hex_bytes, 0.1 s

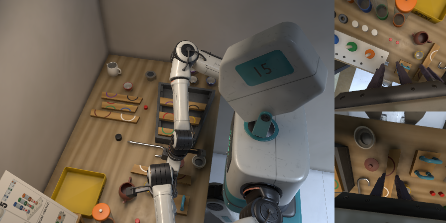R -8 1129 600, -20 98 4, -22 0 -98, 35. L -23 1022 401, 0 100 0, -34 0 94, 41. Base. Camera 1159, 0 78 63, 100 1 0

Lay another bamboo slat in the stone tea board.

7C976075A836804905CD2800800800800800800AE1800800800
